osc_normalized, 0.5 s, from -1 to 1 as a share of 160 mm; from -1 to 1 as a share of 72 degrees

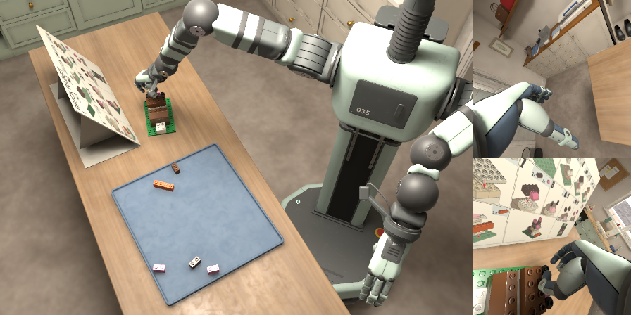R 120 -731 97, 1 0 -100, -16 -99 0, 9, tips 14 24 90, 15 54 91, 6 36 62, -8 34 55. L 571 91 390, 0 0 -100, -100 0 0, 81, tips 13 10 103, 18 -89 104, 3 -89 105, -11 -90 102. Base. Camera 996 -12 1280, -53 -23 -82, -41 91 0

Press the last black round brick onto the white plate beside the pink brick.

[-0.001, -0.001, 0.007, 0.000, 0.000, 0.000, 0.94, 0.000, 0.028, 0.000, 0.003, -0.031, 0.000, 0.000, 0.000, 0.000, 0.000, 0.000, 0.000, 0.000, 0.000, 0.000, 0.000, 0.000, 0.000, -1.00, 0.000, 0.000, 0.000, 0.000, 0.000, 0.000, 0.000, 0.000, 0.000, 0.000, 0.000, 0.000, 0.000, 0.000, 0.000]
